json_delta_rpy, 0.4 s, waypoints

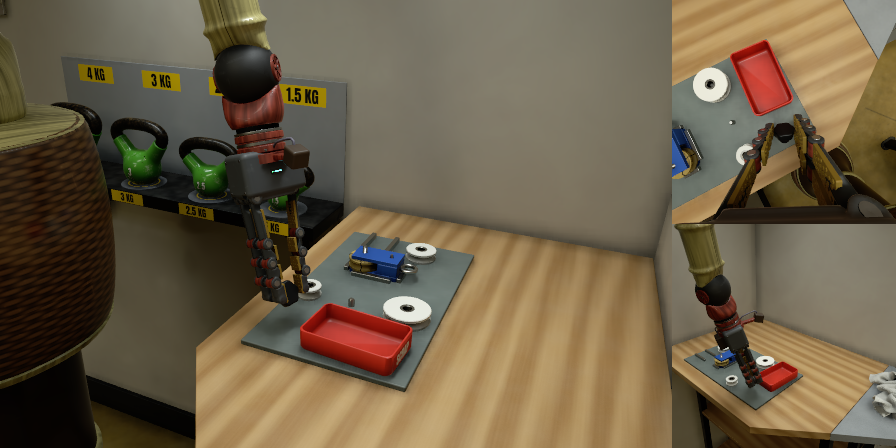R 197 -458 925, -9 -29 -95, -97 24 2, 32. Base. Camera -324 -907 1303, 75 53 -39, 59 -81 2

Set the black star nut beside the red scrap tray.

{"arm": {"position": {"x": 2.8, "y": 6.8, "z": -4.3}, "rotation": {"roll": -19.6, "pitch": 3.9, "yaw": -0.6}, "grip": 0.00}, "base": {"forward": 0.1, "left": 0.0, "turn_left": 0.0}}
